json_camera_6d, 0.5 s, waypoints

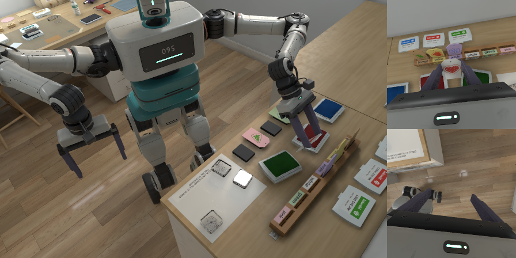R -282 107 848, 8 68 73, -89 37 -26, 128. L 397 31 920, 49 84 24, -72 54 -43, 59. Base. Camera 834, -8 -68 -73
{"right": {"position": [-0.282, 0.107, 0.848], "rotation": [0.447, 0.627, -0.638, -0.891, 0.373, -0.259], "gripper": 0.128}, "left": {"position": [0.397, 0.031, 0.920], "rotation": [0.489, -0.039, -0.871, -0.720, 0.545, -0.429], "gripper": 0.059}, "base": [0.000, 0.000, 0.000]}

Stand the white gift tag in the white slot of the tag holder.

{"right": {"position": [-0.281, 0.107, 0.848], "rotation": [0.448, 0.627, -0.638, -0.891, 0.373, -0.259], "gripper": 0.128}, "left": {"position": [0.375, 0.109, 0.843], "rotation": [0.242, -0.390, -0.888, -0.721, 0.540, -0.434], "gripper": 0.055}, "base": [0.000, 0.000, 0.001]}
